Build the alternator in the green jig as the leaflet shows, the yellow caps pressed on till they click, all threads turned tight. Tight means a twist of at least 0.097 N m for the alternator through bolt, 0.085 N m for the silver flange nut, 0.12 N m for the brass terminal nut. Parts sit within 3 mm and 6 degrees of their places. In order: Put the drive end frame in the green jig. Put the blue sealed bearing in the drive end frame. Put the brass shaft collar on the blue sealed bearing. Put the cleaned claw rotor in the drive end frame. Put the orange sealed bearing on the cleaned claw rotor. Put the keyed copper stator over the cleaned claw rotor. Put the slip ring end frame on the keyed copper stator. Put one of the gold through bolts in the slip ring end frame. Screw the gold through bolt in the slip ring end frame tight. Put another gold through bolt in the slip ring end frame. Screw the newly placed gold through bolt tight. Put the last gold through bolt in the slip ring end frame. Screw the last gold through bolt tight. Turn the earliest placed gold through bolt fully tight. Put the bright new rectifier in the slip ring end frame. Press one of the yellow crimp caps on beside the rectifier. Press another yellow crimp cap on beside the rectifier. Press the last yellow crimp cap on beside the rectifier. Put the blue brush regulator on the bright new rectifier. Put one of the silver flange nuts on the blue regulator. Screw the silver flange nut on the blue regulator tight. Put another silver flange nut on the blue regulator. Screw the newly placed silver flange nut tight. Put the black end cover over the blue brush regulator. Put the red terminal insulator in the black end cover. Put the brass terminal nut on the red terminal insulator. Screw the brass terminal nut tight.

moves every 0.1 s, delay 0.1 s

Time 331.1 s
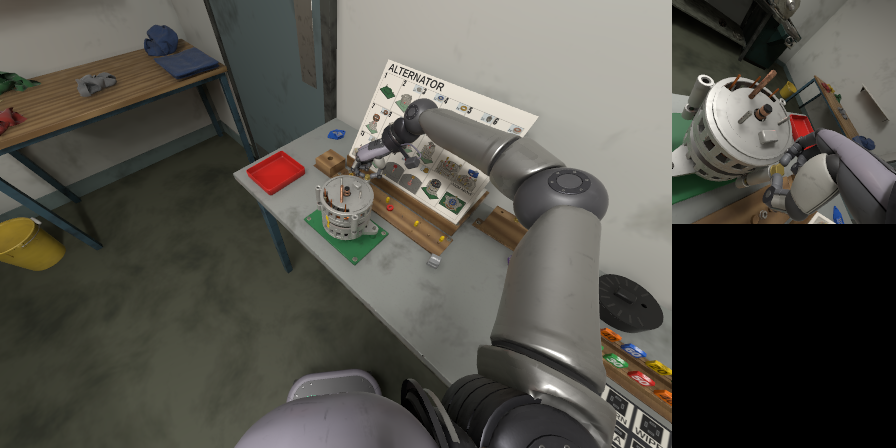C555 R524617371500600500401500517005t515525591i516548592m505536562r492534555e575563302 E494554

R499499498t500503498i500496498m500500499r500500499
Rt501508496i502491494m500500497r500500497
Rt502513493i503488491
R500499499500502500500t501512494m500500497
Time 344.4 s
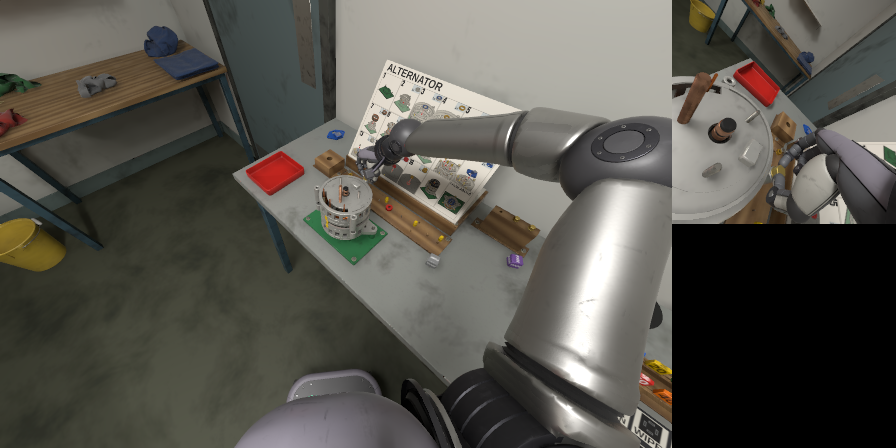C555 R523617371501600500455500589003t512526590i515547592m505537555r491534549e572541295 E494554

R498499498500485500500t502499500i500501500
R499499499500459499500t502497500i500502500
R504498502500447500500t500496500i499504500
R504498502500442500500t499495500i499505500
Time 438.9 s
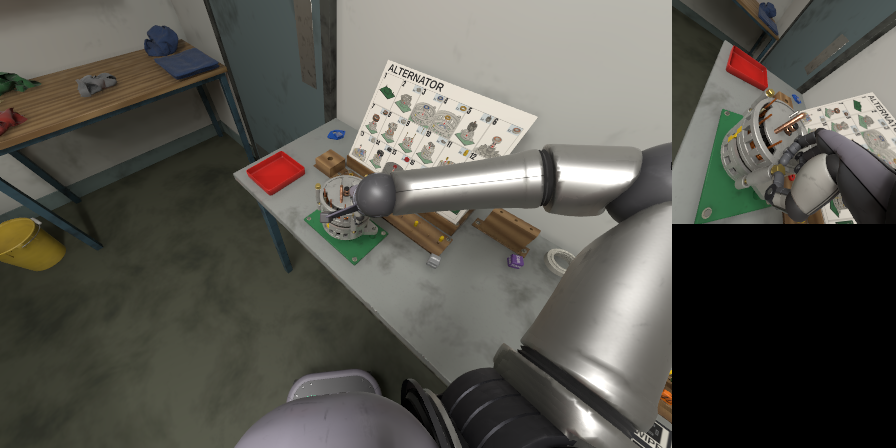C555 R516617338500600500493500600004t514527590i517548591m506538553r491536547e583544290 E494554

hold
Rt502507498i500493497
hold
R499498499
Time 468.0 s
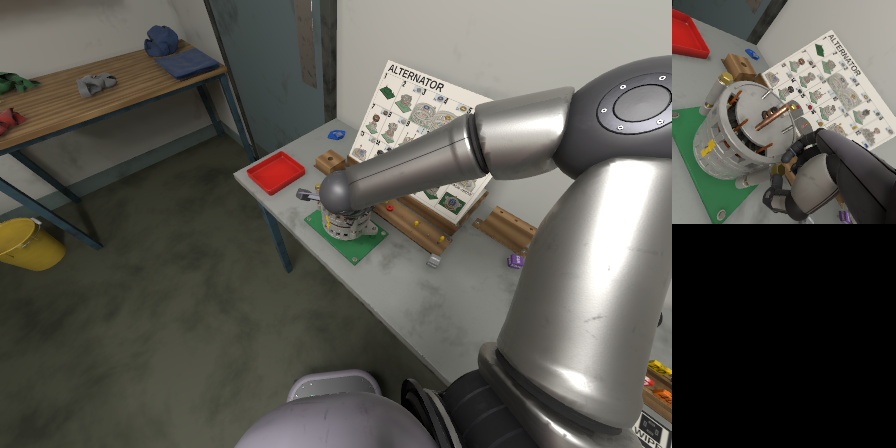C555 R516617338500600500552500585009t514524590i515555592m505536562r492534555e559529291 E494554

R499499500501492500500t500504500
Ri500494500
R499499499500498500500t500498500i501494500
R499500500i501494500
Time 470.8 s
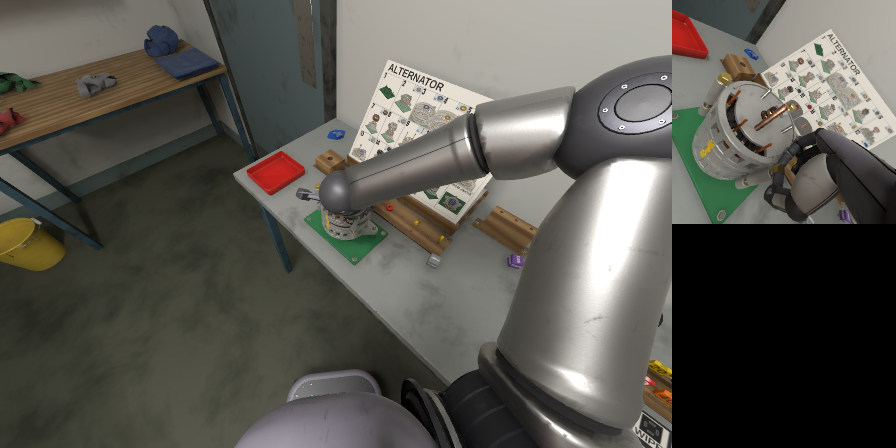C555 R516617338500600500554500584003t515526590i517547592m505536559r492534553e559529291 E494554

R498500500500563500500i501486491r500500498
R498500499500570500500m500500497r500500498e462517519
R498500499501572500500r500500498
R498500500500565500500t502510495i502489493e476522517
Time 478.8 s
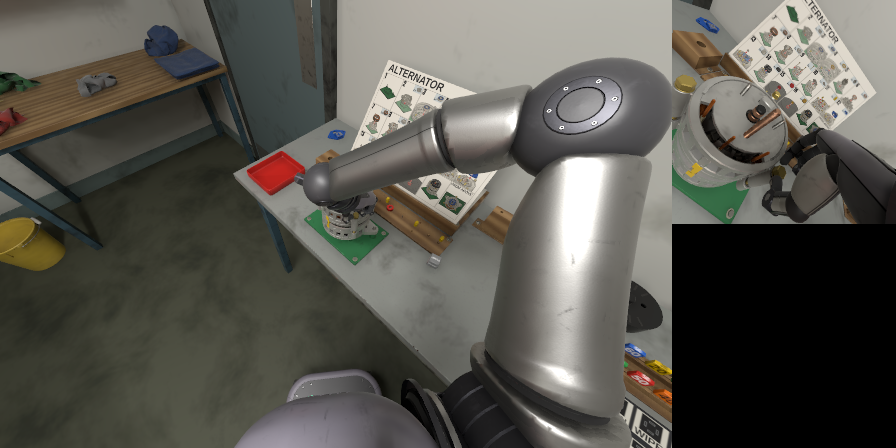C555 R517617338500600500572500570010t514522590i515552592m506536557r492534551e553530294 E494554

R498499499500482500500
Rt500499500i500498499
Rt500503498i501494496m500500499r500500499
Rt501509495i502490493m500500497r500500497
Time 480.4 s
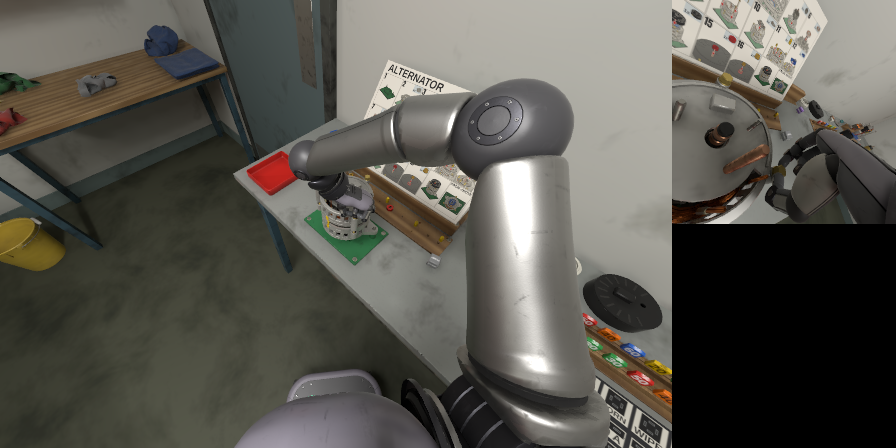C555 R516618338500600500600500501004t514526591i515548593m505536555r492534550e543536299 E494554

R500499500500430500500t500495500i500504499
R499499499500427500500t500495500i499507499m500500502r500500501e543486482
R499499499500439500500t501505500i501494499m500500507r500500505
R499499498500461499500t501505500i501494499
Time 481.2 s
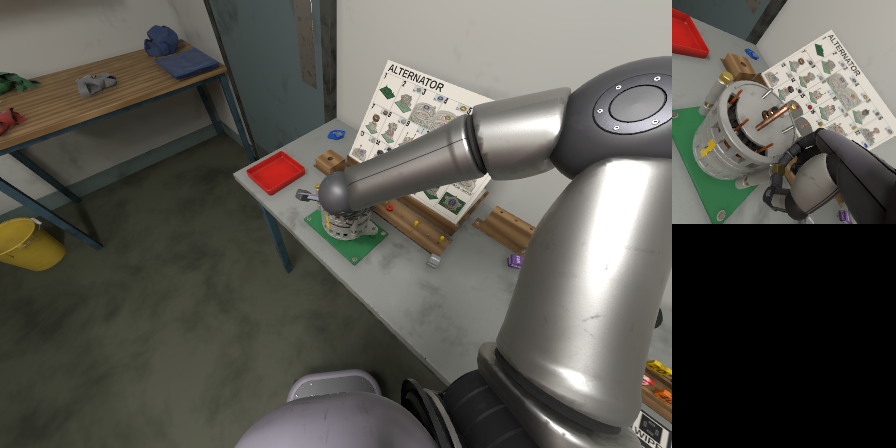C555 R516618338500600500552500585004t515525591i516548593m505536563r492534555e559529292 E494554

Rt501511495i503486491
Rm500500497
R498499499500513500500t501512495i501486492m500500497r500500498
R499499499500534500500r500500498e476504510
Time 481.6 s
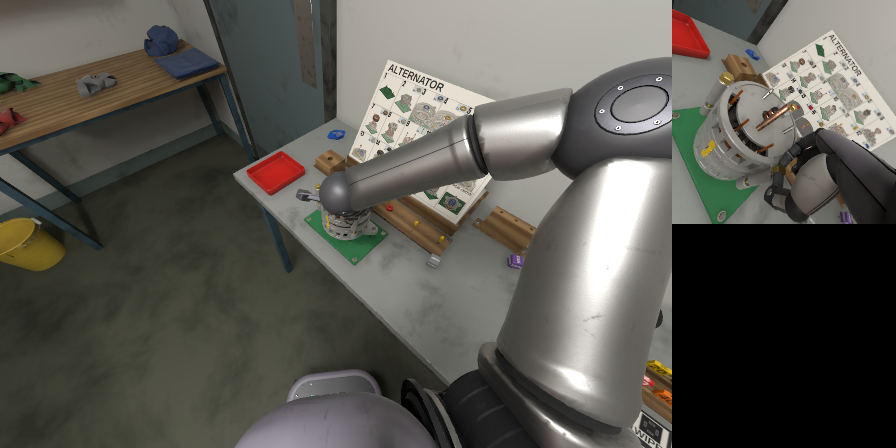C555 R516618338500600500552500585003t515526590i515547592m505536559r492534552e559529291 E494554

R499499499500555500500m500500497r500500498
R499499498500567499500r500500498e461515518
R498500499500572499500
R498500499501573500500m500500498r500500498e471523518
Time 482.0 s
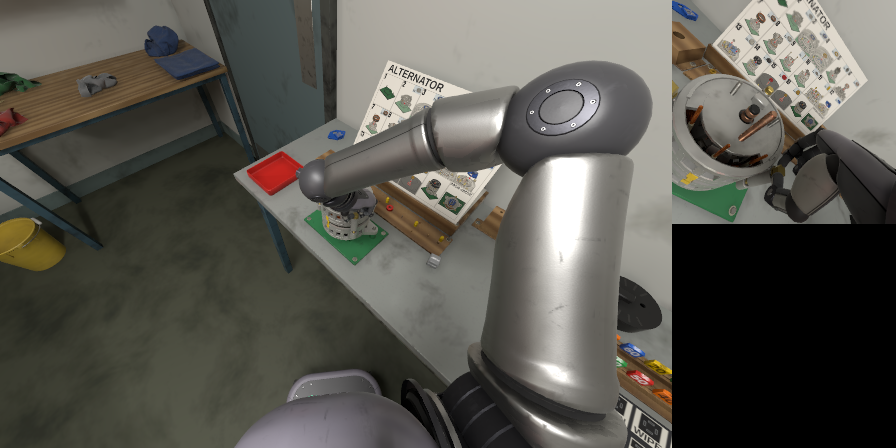C555 R517618338500600500590500543003t514526591i516547593m505536556r492534550e551531295 E494554

R498500499501549500500t501506497i501493496m500500499r500500499
R498500500500505500500t501500500i500499500m500500501r500500501
R499500501500464500500t500498500i500501500e512489492
R500499501500439500500t500497500i500503500m500500501
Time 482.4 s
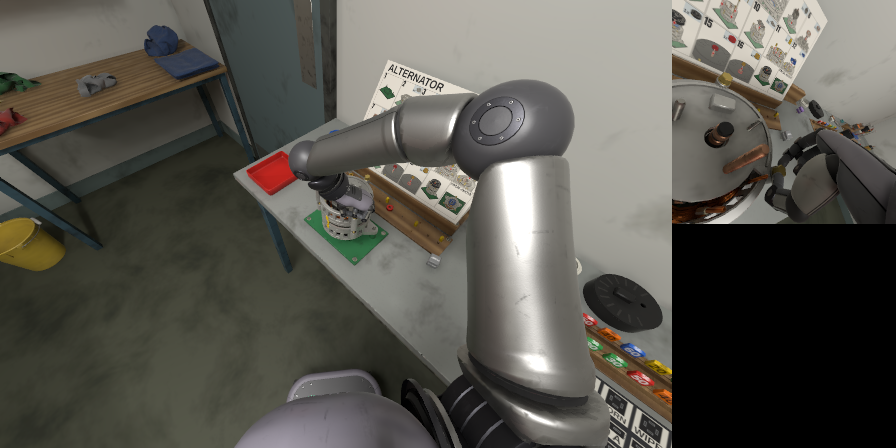C555 R516618338500600500600500501004t514526590i516548593m505536555r492534549e544536299 E494554

R500499500500430500500t500495500i500504499e535482483
R500499499500427500500t500495500i499508499m500500502r500500501
R499499498500439499500t500505500i500494499m500500506r500499505e540492485
R499499498500461499500t501505500i500494499m500500506
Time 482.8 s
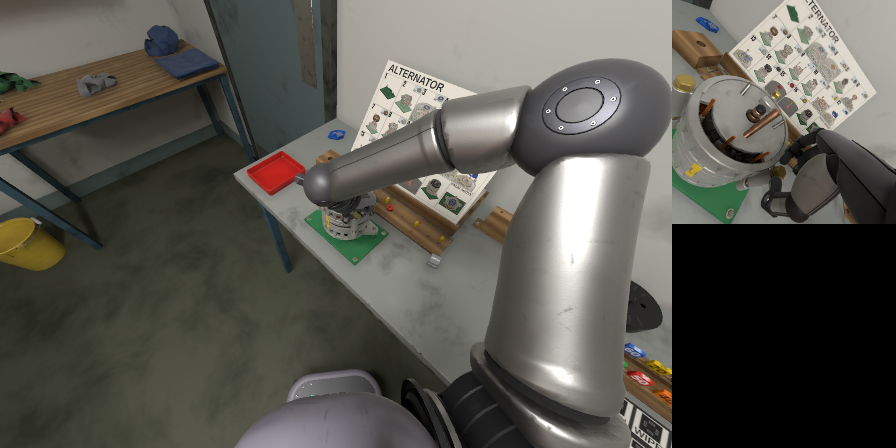C555 R517618338500600500572500570012t514520590i515553592m505536557r492534551e553530294 E494554

R498499499500482500500i500494499
Rt500501500i500499499
Rt500502498i501494497
R499499499500500500500t500507496i502490494m500500498r500500498
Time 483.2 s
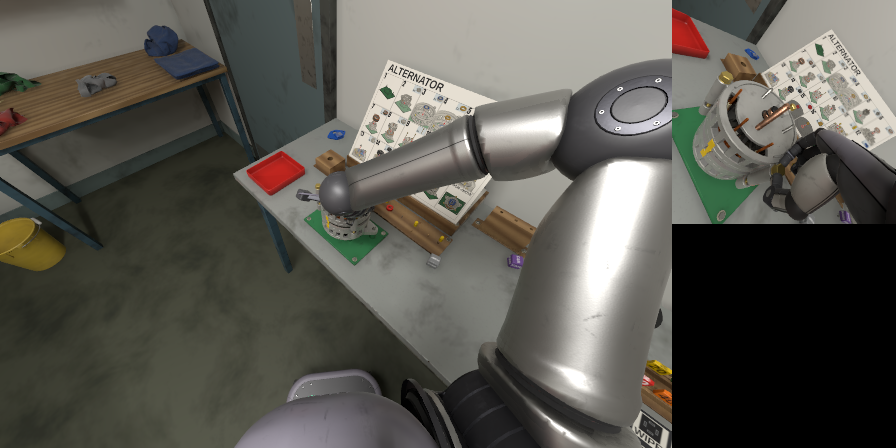C555 R516618338500600500553500585005t515525591i515548592m505536562r492533555e560529292 E494554

R499499499t501511494i503487492m500500497
Rr500500497
R499499499500512500500t501512495i503486492m500500497
R499499499500534500500r500500498
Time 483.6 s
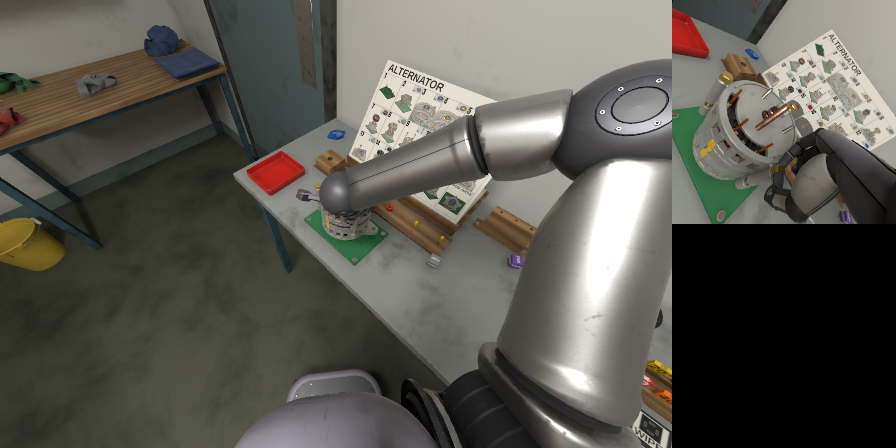C555 R516618338500600500553500585003t515526590i515547592m505536559r492533553e560529292 E494554

R499499499500555500500m500500497r500500498e463508515
R498500499500567500500t501512494r500500498
R498500499501572500500e464519519
R498500499501573500500m500500497r500500498
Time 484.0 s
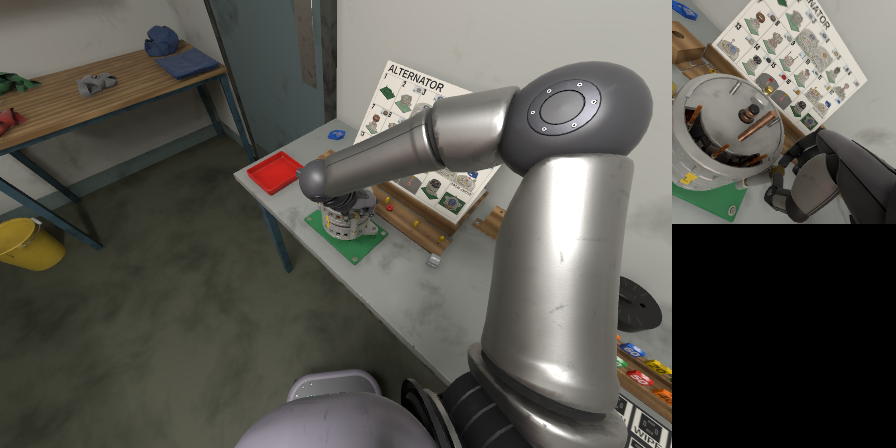C555 R517618338500600500590500543003t514526591i515547592m505536556r492533550e551531296 E494554

R498500500500549500500t501507497i502493496m500500499r500500499
R498500501500505500500t501500500i500499500m500500501r500500501e497503502
R499500501500464500500t500498500i499501500e513491492
R500499501500439500500t500496500i499503500
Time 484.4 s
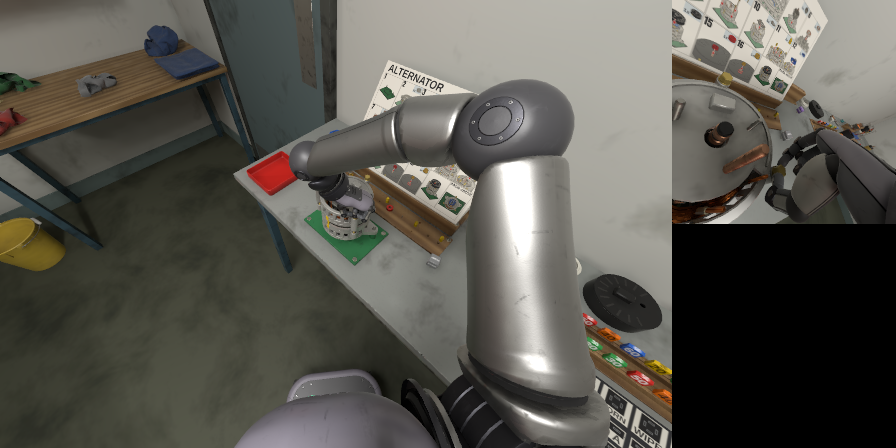C555 R516618338500600500600500501004t514526591i516547593m505536556r492533550e544536299 E494554

R500499500500430500500t500495500i499504499e534482483
R500499499500427499500t500496500i499508499m500500502r500500501
R499499498500439499500t500499500i499506499m500500504r500500503e540491485
R499499498500461499500t501502500i500503500m500500504r500500504
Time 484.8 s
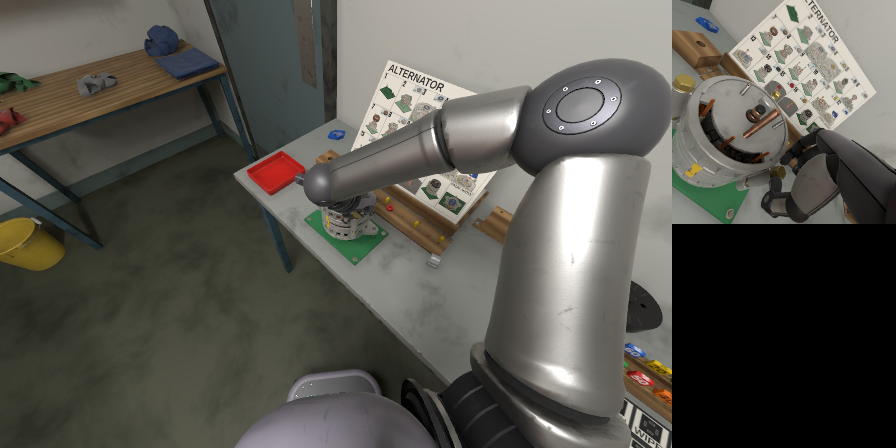C555 R517618338500600500572500570012t514520591i515554592m505536557r492533551e553530294 E494554

R498499499500482500500t501503500m500500504
hold
Rt500502500
R499500499500500500500r500500501
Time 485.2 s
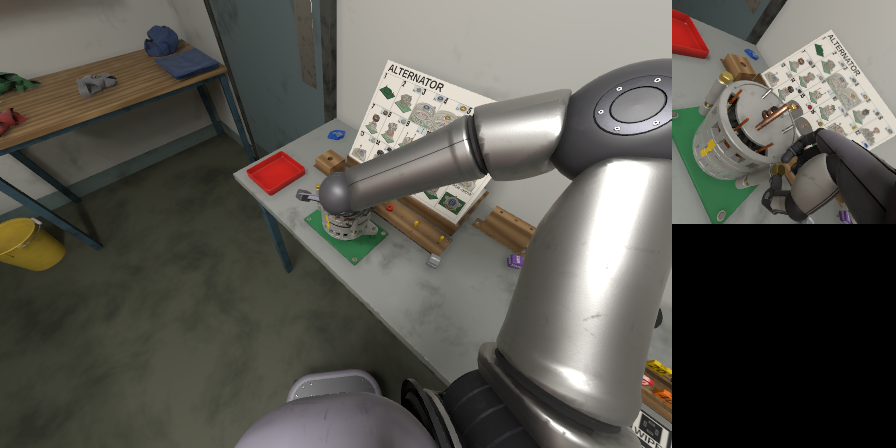C555 R516618338500600500553500585010t515523591i515555592m505536562r492533555e560529292 E494554

R500499499500499500500i500500499
R499499499500495500500
R499499500500490500500t500503500i500495500
R498499500500491500500t500504500
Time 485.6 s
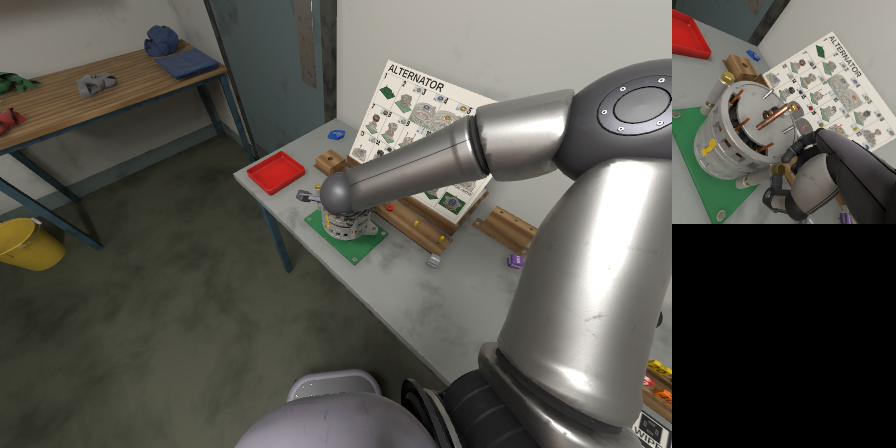C555 R516618338500600500550500586009t515524591i515555591m505536562r492533555e560529292 E494554

hold
R499499499500498500500t500498500i501494500
Ri501494500
Rt500499499i500499499
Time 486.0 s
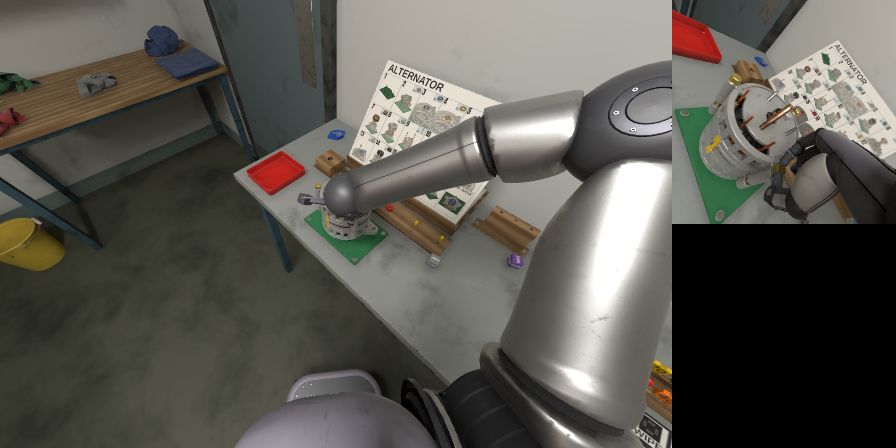C555 R516617338500600500544500590005t515525591i515549593m505536562r492533555e562529291 E494554

Rt501505497i501496496m500500499r500501499
Rt501510496i502492494m500500497r500500498
R499499499500504500500t501513494i502489493r500500497
R499499499500524500500t501511495m500500497
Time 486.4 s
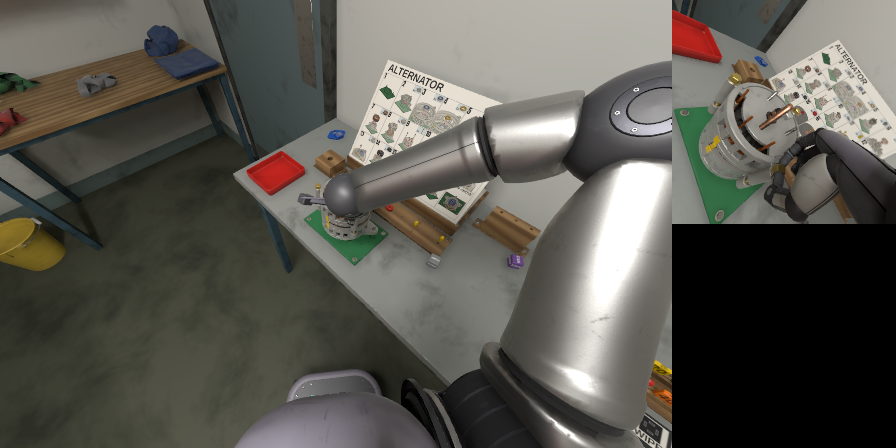C555 R516618338500600500544500590003t515527590i516548591m505536560r492534554e562529291 E494554

R499499500500548500500t501512495i501487493m500500497r500500498e466505513
R498499500500567500500r500500498
R498499500500576499500m500500497r500500498e457517520
R499500499500579500500t503513494r500500498
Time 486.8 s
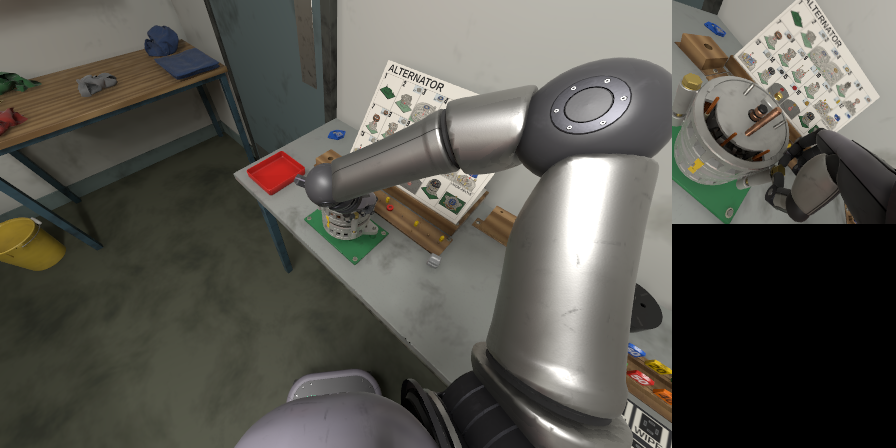C555 R517617338500600500582500557003t514527591i515548592m505536557r492534551e554530294 E494554

R498500499500571499500t502510495i502490494e472523518
R498500499500532500500t501503498i501497498m500500501r500500501
R499500500500486500500t500499500i500501500e504497498
R499500500500450500500t500497500i500502500
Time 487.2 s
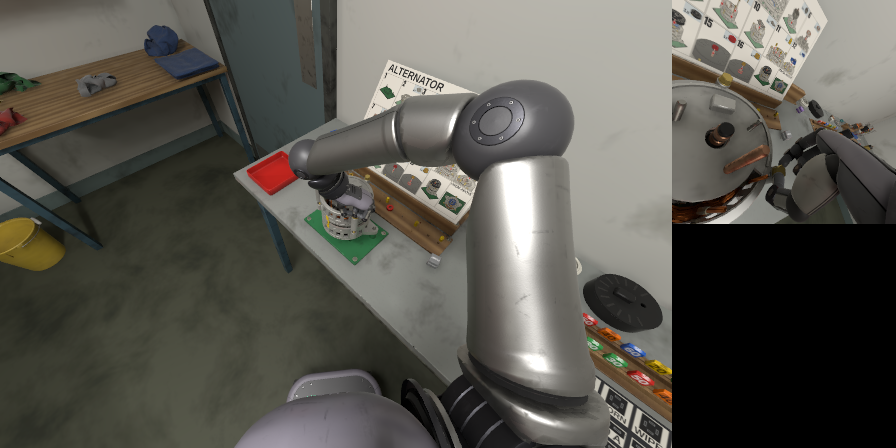C555 R516617338500600500600500497003t513527590i515548592m505536556r492534551e544536299 E494554

R500499500500433500500t500496500i499503500e530482484
R500499499500429500500t500495500i500504499
R500499498500431500500t501505500i501494499m500500506r500500504e544489483
R499499498500450500500t501505500i501494499
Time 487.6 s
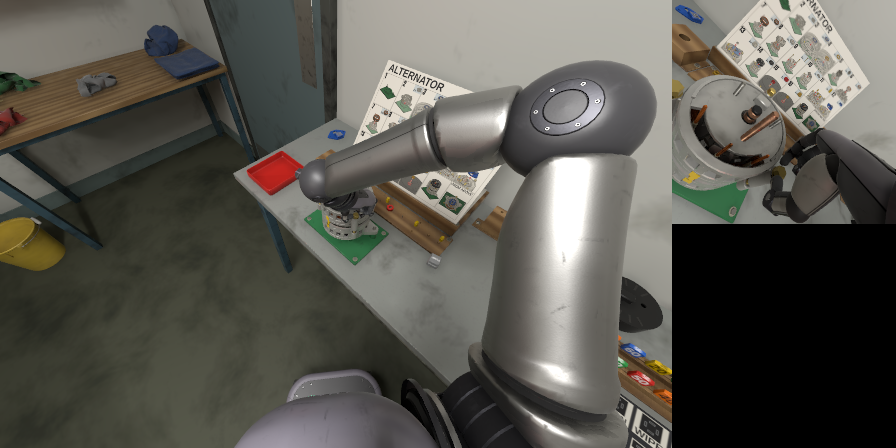C555 R516617338500600500578500562009t513522590i515552592m505536557r492534552e551531295 E494554

R499499498500472500500t501504500i500495500
Rt500500499i500498499
R498500499500497500500t500505497i501493496m500500498r500501499
Rt501510495i503489493m500500497r500500497
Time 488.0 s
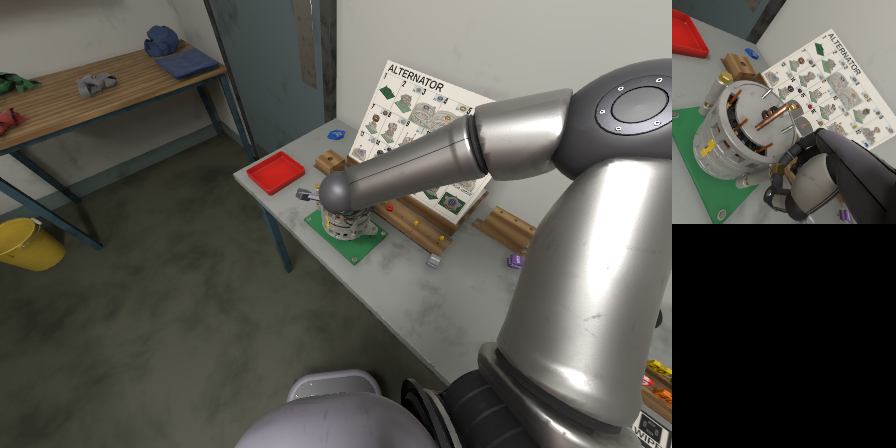C555 R516618338500600500553500585004t514525591i515548592m505536562r492534555e560529292 E494554

R498499499500504500500t501511495i503487492
R499499499500523500500t501511495i503486491m500500497r500500498
R499499499500545500500t501512494m500500497r500500498e469506512
R498499499501562499500r500500498
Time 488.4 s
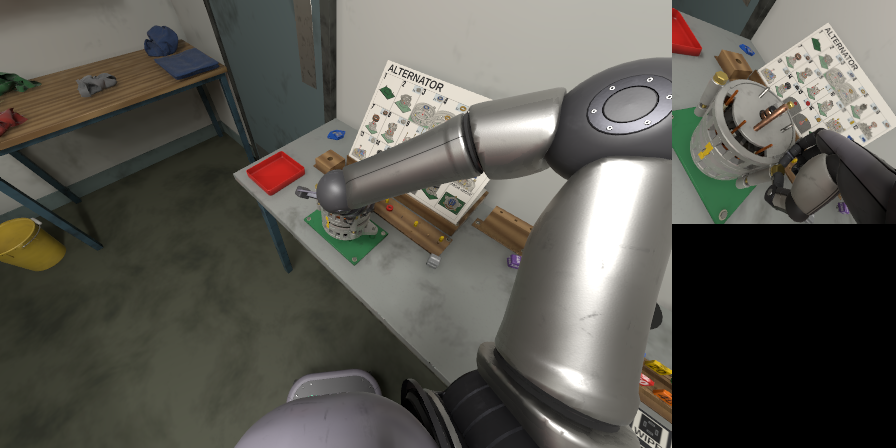C555 R516618338500600499562501579003t514526590i515547592m506536559r492534552e558529292 E494554

R498499499501570499500m500500497r500500498e461517519
R498499499500573499500
R498499499500566500500t502509496i502489494r500500499e476522517
R498499500500528500500t501503499i501496498m500500501
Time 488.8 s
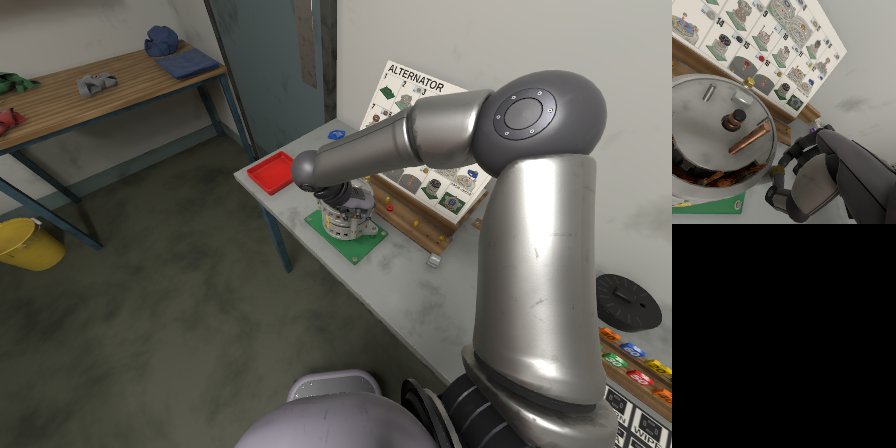C555 R516618338500600500599500514003t513526590i516547592m506536555r492534550e547534298 E494554

R499499501500484500500t500499500i500501500r500500501e506496497
R499500501500449500500t500497500i500502500
R500500500500433500500t500496500i500504500m500500501e530482484
R500499499500428500500t500495500i500504499
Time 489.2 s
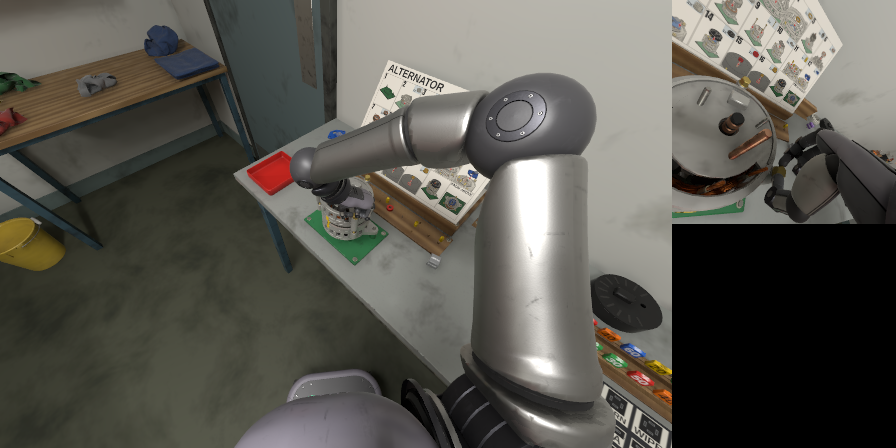C555 R516618338500600500596500526006t513524590i515550593m506536556r492534551e546534298 E494554

R499499499500431500500t501504500i500494499m500500506r500500505e544488482
R499499498500450500500t501505500i500494499
R499499498500472500500t501504500
Rt500499500i500498499
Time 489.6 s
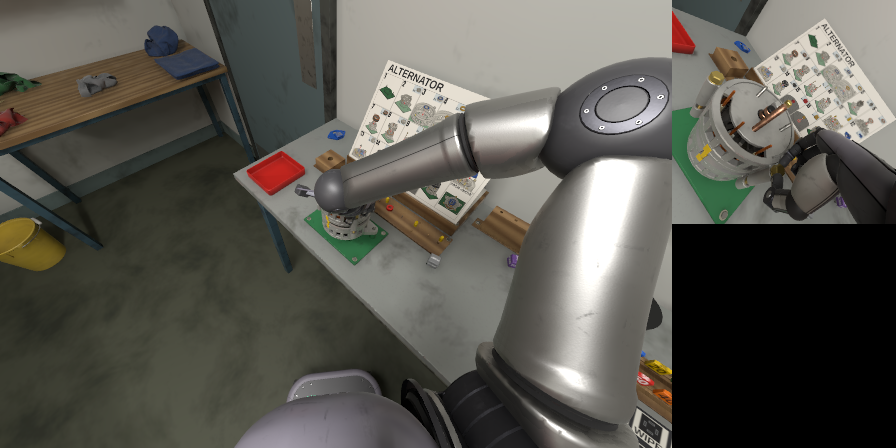C555 R516618338500600500557500582004t514525591i515548593m506536562r492534555e557530293 E494554

Rt500503498i501494496m500500499r500500499
Rt501508496i502490493m500500497r500500497
R498499499500504500500t502512494i503487491
R498499499500523500500t501510495i503487492m500500497
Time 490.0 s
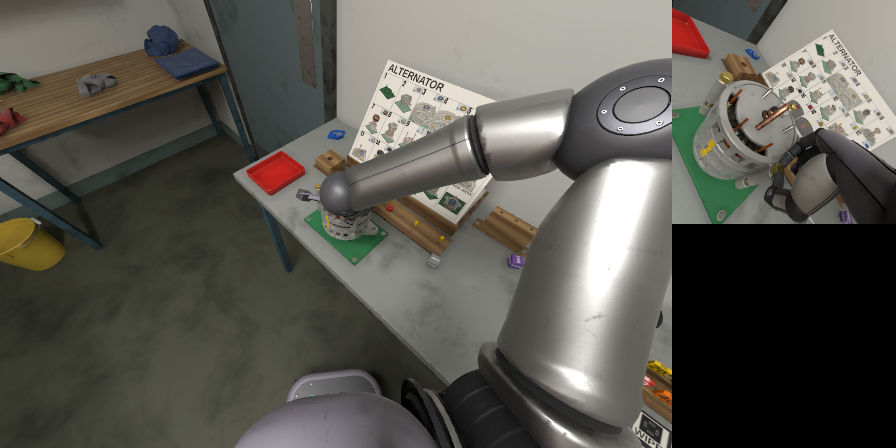C555 R516618338500600500552500585003t514526590i515548592m506536560r492534554e560529291 E494554

R498499499500545500500t501512495i503486492m500500497r500500498e469506513
R498499499501562500500r500500498
R498499499501570500500m500500497r500500498e462517518
R498500499500573499500i503486491r500500498
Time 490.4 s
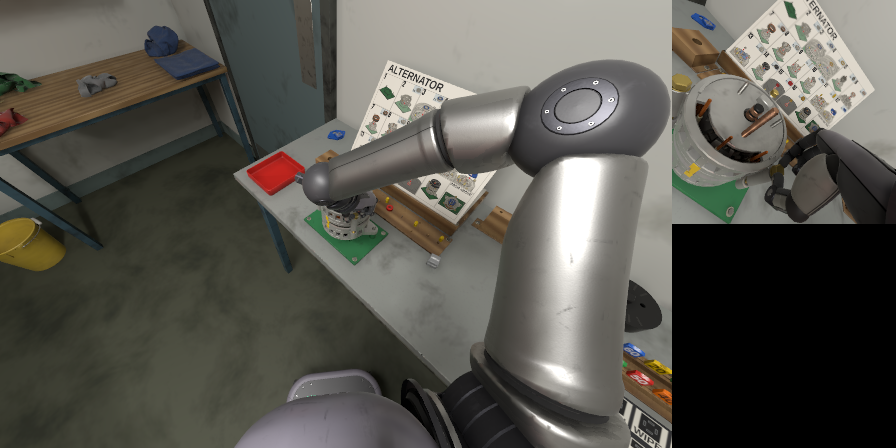C555 R517618338500600500585500552003t514526590i515547593m506536557r492534552e553531295 E494554

R498500500500566500500t501509496i502489494e475522517
R498500500500528500500t501503499i501496498m500500501r500500501
R499500501500484500500t500499500i499501500e506496497
R499500501500449500500t501497500i498502500
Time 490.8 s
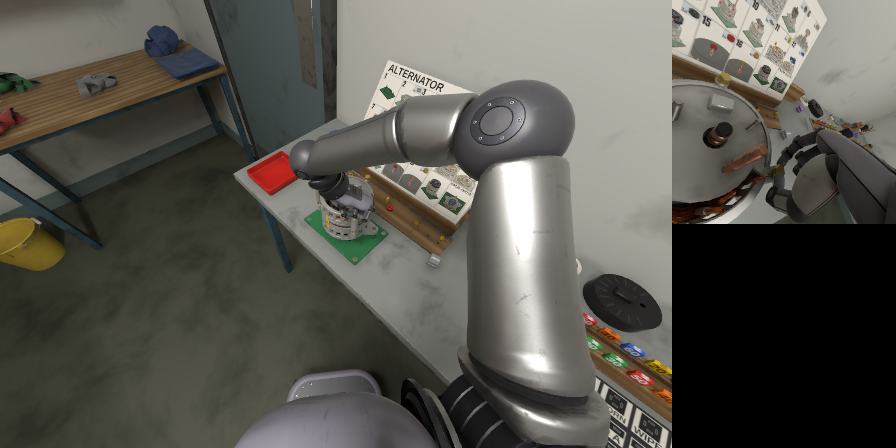C555 R516618338500600500600500497003t513526590i517547593m506536556r492534551e544536299 E494554

R499500500500433500500t501496500i499504500e530483484
R500499499500429500500t500495500i499504499
R500499499500431500500t501504500i500498498m499500506r500500504e544489483
R499499498500450499500t501505500i500498499
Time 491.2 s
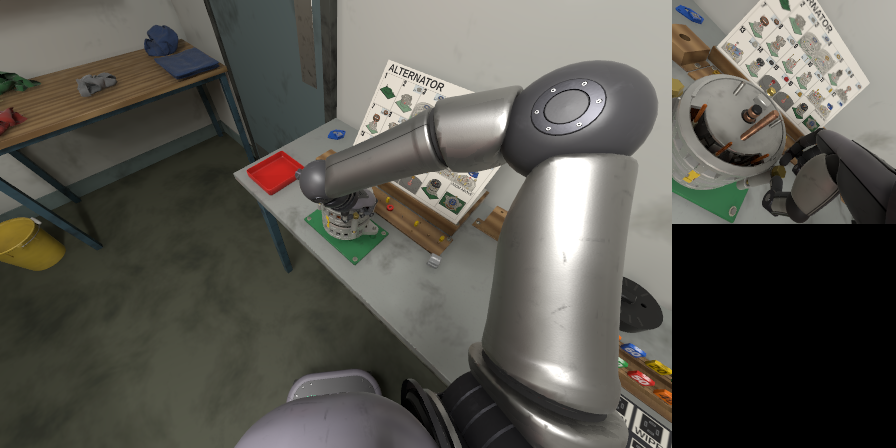C555 R516617338500600500578500562010t513521590i515551592m506536557r492534552e551531295 E494554

R499499498500472499500t501504500i500499499
R498499499t500500499i500498499
Rt500504497i501493496m500501498r500500498
Rt501509495i502489494m500500497
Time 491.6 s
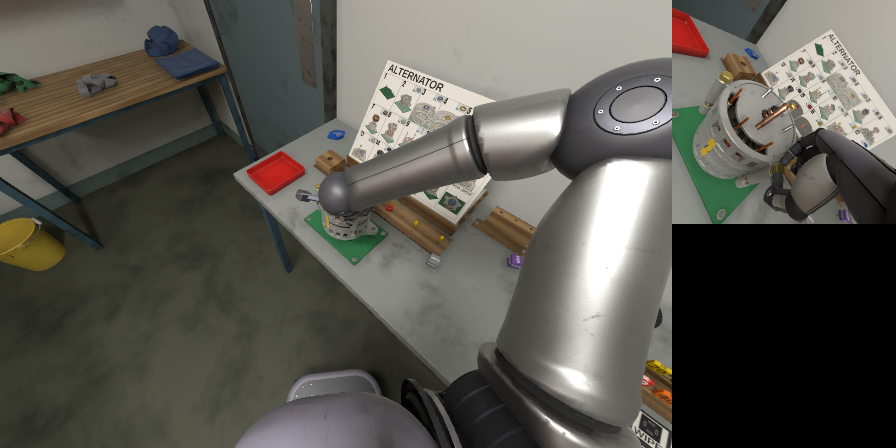C555 R516618338501600500553500585005t514525590i515550592m505536562r492534555e559529292 E494554

R499499499500504501500
R499499499500523501500i502490494m500500497r500500498
R499499499500545500500t501510496i502488494r500500498e471507512
R499499499500562500500t501508497i502490495m500500497r500500498
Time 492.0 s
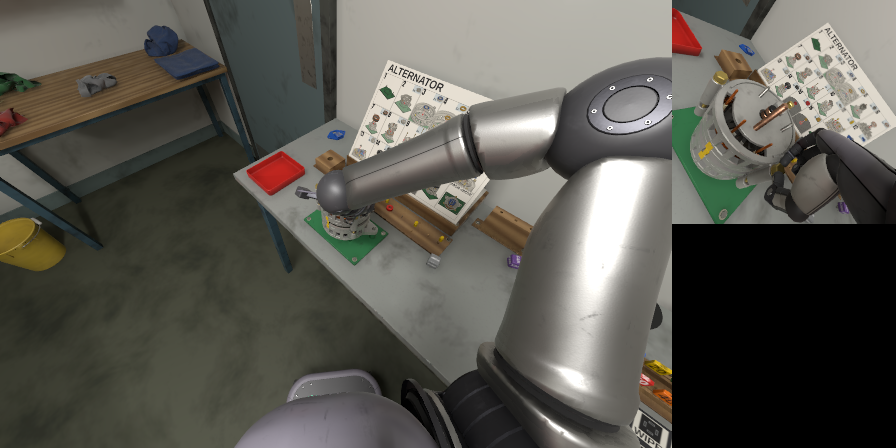C555 R516618338500600500562501578003t515526589i515548591m505536559r492534553e558529292 E494554

R498499500501570499500t501507498i501491496r500500498e462517519
R498500500500572499500t502509496i499490494m501500497r500500498
R498500500500566499500t502507497i501492496m500500498
R499500500500528500500t501503499i501497498m500500501r500500501e489510507
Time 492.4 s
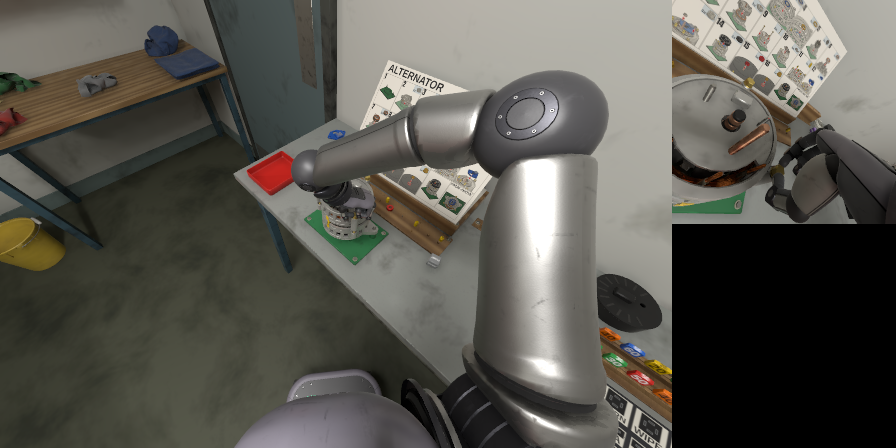C555 R516617338500600500599500515004t513526590i515548592m505536555r492534550e547534298 E494554

R499500500500485500500t501499500i502500500
R500500501500449500500t501497500i501502500e521486489
R500500501500433500500t501496500i501504500
R500499500500428500500t500496500i500504500e540484482
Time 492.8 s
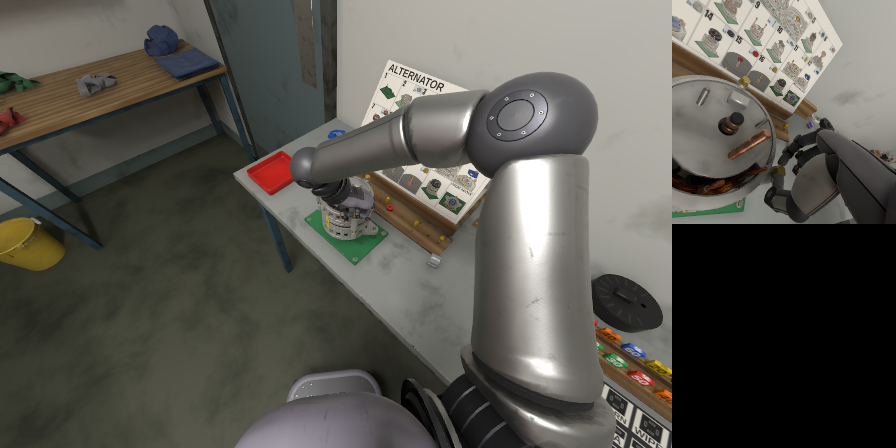C555 R517617338500600500596500526006t514524590i517549592m505536557r492534551e546534298 E494554

R500499499500431500500t500498500i500505500m500500501
R499499498500450500500t500501500i498503499m500500503r500500502
R499499498500472500500m500500504r500500503
Ri498501500m500500504
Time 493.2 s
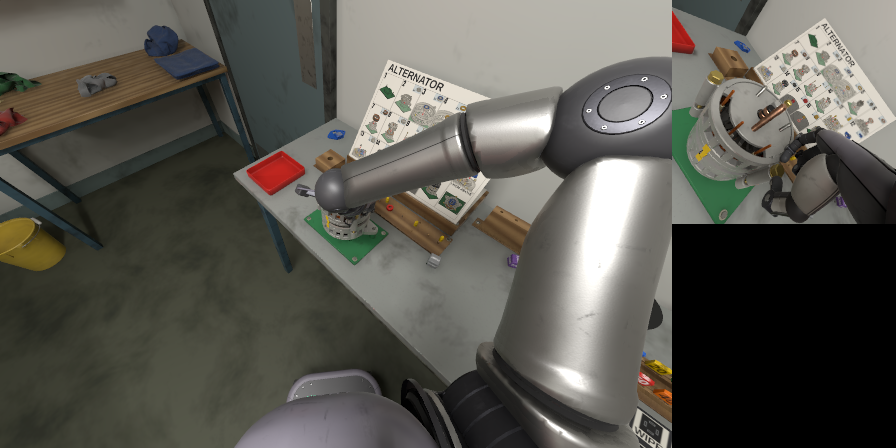C555 R516617338500600500557500582010t514522590i516554592m505536559r492534552e558529293 E494554

R498500499500497500500t501501500r500500502
hold
hold
hold
R499499500500520500500e487503507
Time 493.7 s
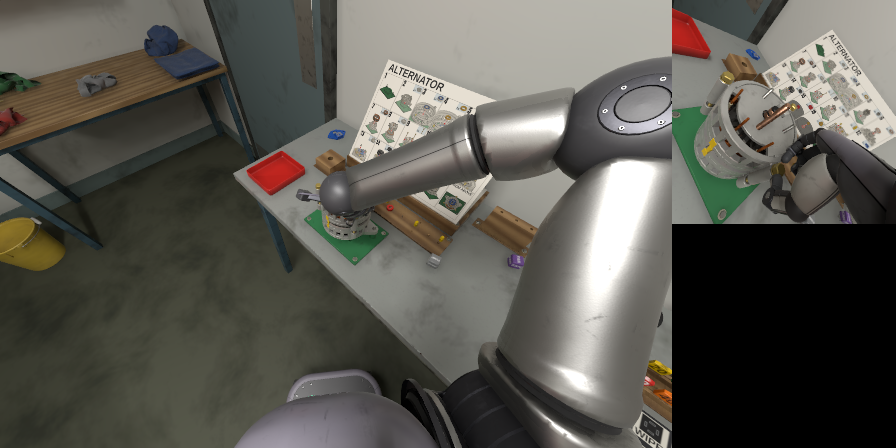C555 R516617338500600500552500585009t514524590i515555592m505536562r492534555e560529291 E494554

R499499501501539500500
R498499501501555500500
R498499500501557499500i500495500e466512515
R498499499500542499500
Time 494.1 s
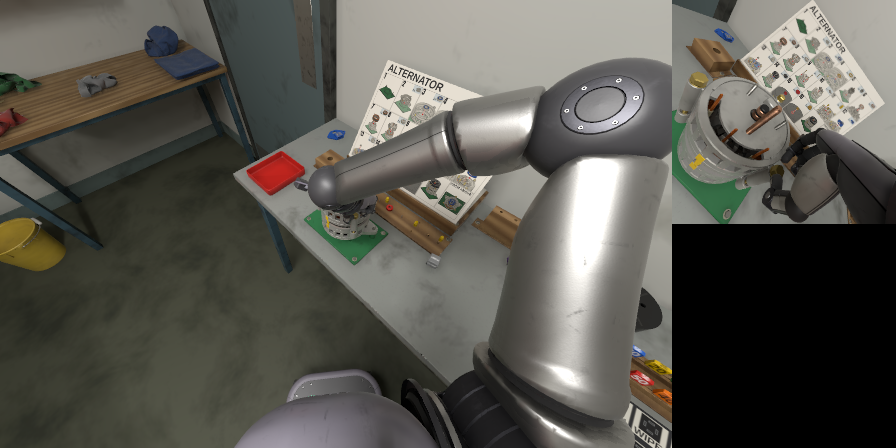C555 R516617338500600500577500564009t515523590i515555592m505536562r492534555e553530294 E494554

Ri500495499
Ri501494499
R500500498500502500500i501495500
Ri501495500
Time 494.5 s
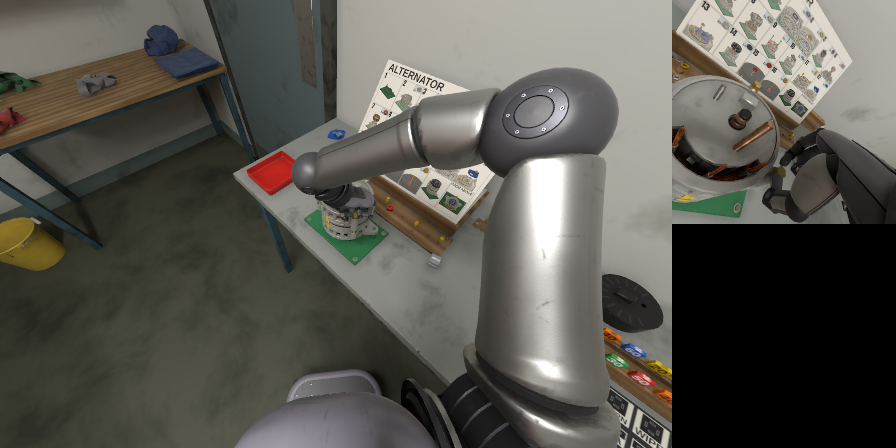C555 R516617338501600500595499532007t515524590i515549591m505536562r492534555e548533297 E494554

Rt500502500i500499499
Rt500506498i500496496m500500499r500500499
Rt501511496i502492494m500500497r500500497
Rt501512494i502489493
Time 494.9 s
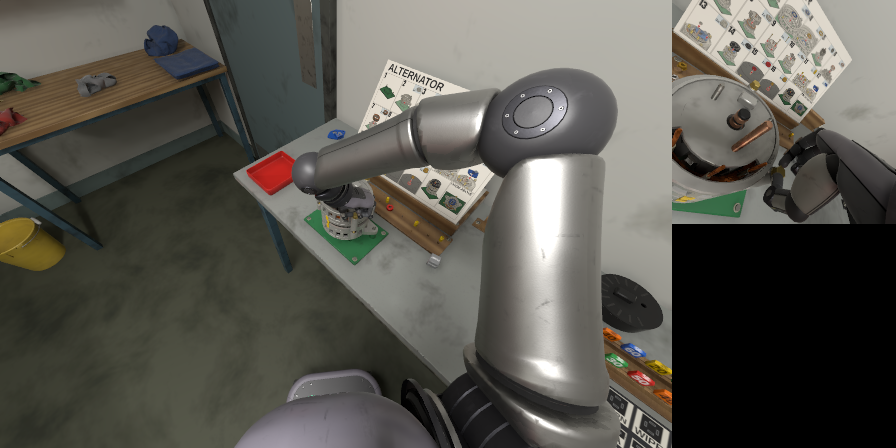C555 R516617338500600500595500532004t515526590i515547591m505536561r492534555e548533297 E494554

R499499499500502500500t501511495m500500497
R499499500500515500500t501512495i500488493m500500497r500500498
R499499500500529500500r500500498
R499499499500541500500m500500497r500500498e486513510
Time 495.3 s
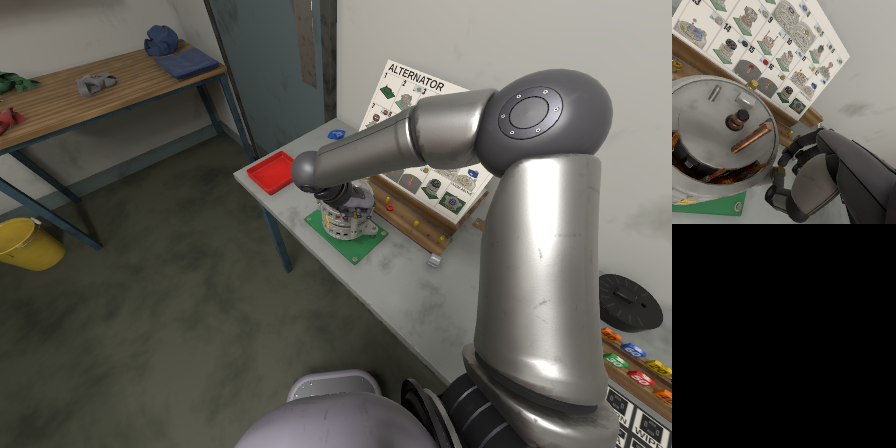C555 R516617338500600500597500525003t514526590i516547592m505536557r492534551e547533297 E494554

R499500498500540500500t503510496i502490495
R499500498500510500500t501503498i501496498m500500501r500500501
R499500499500474500500t500499500i500501500e509492494
R500500500500444500500t500497500i498503500
